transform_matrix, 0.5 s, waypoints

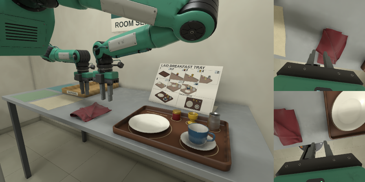R 289 -246 141, 0 0 -100, -1 -100 0, 30. L 372 1 113, 0 1 -100, 0 -100 -1, 28. Base. Camera -176 -677 335, 84 49 -25, 51 -86 0
right matrix: 1.000 -0.008 0.001 0.289 -0.008 -1.000 0.000 -0.246 0.001 0.000 -1.000 0.141; gripper: 0.030
left matrix: 1.000 -0.001 -0.002 0.372 -0.001 -1.000 0.006 0.001 -0.003 -0.006 -1.000 0.113; gripper: 0.028
base: 0.000 0.000 0.000

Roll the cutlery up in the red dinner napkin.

right matrix: 1.000 -0.007 0.000 0.290 -0.007 -1.000 -0.011 -0.246 0.000 0.011 -1.000 0.142
left matrix: 1.000 -0.001 -0.008 0.366 -0.001 -1.000 -0.001 0.011 -0.008 0.001 -1.000 0.112; gripper: 0.031
